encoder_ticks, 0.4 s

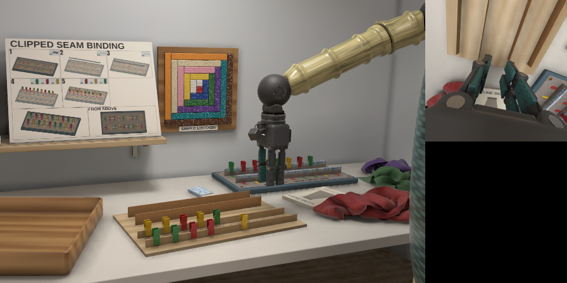R joints 111 25 60 107 103 65 -14, 685 2 878, 0 -1 -100, 100 -4 0, 28. Torso joints 603. Base. Camera -306 699 1200, 87 -46 -19, -46 -89 2
3307,2328,2728,3263,3219,2791,1894,28,603,0,0,2048

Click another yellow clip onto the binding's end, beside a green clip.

3307,2226,2756,3302,3217,2773,2023,28,603,0,0,2048
